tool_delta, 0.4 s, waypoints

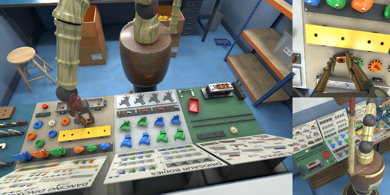R -320 773 361, 1 100 1, -95 1 -30, 33. Base. Camera 800, 2 83 56, 100 -2 0

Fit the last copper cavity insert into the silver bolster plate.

R500471445500500481489 B500500500
